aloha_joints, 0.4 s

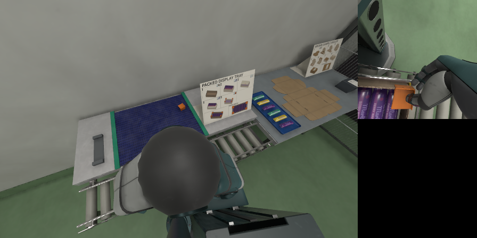R joints -95 22 137 17 -67, 57 314 898, 57 -12 -81, -77 28 -58, 20, tips 15 28 124, 21 63 125, 4 63 125. Torso joints 668. Base. Head -7 56. Camera 11 165 1607, 56 -7 -83, -12 -99 0
[-1.661, 0.379, 2.396, 0.295, -1.178, 0.21, 0.015, 0.028, 0.124, 0.021, 0.063, 0.125, 0.004, 0.063, 0.125, 0.668, 0.000, 0.000, 0.000, -0.121, 0.976]

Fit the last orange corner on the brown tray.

[-1.530, 0.257, 2.395, 0.447, -0.941, 0.19, 0.015, 0.030, 0.125, 0.021, 0.063, 0.126, 0.004, 0.064, 0.125, 0.668, 0.000, 0.000, 0.000, -0.121, 0.976]
